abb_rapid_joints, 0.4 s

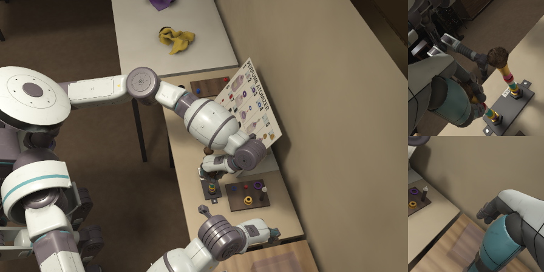R joints 126 91 -60 105 89 -83 14, 620 -598 296, 0 0 -100, 100 0 0, 119, tips 21 -14 152, 30 130 154, 6 130 155. L joints 142 -18 -108 49 135 -115 -147, 674 -269 131, 2 0 -100, 83 -56 1, 0, tips 25 -50 152, 37 -72 155, 6 -60 152. Torso joints 275. Camera 306 -910 1409, 26 53 -81, 91 -41 3
T_ROB_R: MoveAbsJ [126.5,90.8,-60.1,104.6,88.7,-83.2,14.1], vmax, fine, tool0;
T_ROB_R: g_MoveTo 119.0;
T_ROB_R: Set_thumb [21.3,-13.6,151.9];
T_ROB_R: Set_index [29.9,129.6,153.6];
T_ROB_R: Set_middle [5.7,130.3,154.5];
T_ROB_L: MoveAbsJ [142.1,-18.4,-108.0,49.4,134.7,-114.6,-147.0], vmax, fine, tool0;
T_ROB_L: g_MoveTo 0.0;
T_ROB_L: Set_thumb [25.0,-50.2,152.0];
T_ROB_L: Set_index [37.4,-71.7,155.0];
T_ROB_L: Set_middle [6.4,-59.5,151.8];
Set_torso [275.0];

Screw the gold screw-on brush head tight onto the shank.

T_ROB_R: MoveAbsJ [126.5,90.8,-60.1,104.6,88.7,-83.1,14.1], vmax, fine, tool0;
T_ROB_R: Set_thumb [21.2,-13.5,151.9];
T_ROB_R: Set_index [30.0,129.5,153.6];
T_ROB_R: Set_middle [5.7,130.2,154.5];
T_ROB_L: MoveAbsJ [142.0,-18.4,-107.8,49.2,135.0,-115.1,-147.2], vmax, fine, tool0;
T_ROB_L: g_MoveTo 3.7;
T_ROB_L: Set_thumb [23.3,-44.4,151.4];
T_ROB_L: Set_index [36.4,-75.7,154.1];
T_ROB_L: Set_middle [6.3,-69.3,152.5];
